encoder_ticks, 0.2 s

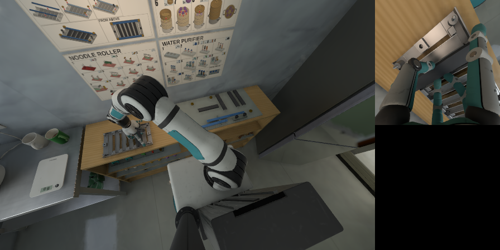R joints -44 49 89 -9 46 -38, 489 383 838, 3 -13 -99, 2 99 -13, 29, tips 0 -23 147, 98 -32 141, 13 18 146, -13 18 146, -98 -32 141. Torso joints 701. Base. Camera 7 170 1631, 49 -15 -86, -30 -96 0
1542,2610,3065,1946,2566,1615,29,0,-23,147,98,-32,141,13,18,146,-13,18,146,-98,-32,141,701,0,0,2048

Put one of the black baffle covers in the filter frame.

1539,2605,3080,1931,2546,1615,14,0,-10,141,100,-32,140,11,6,141,-13,9,143,-100,-32,140,701,0,0,2048
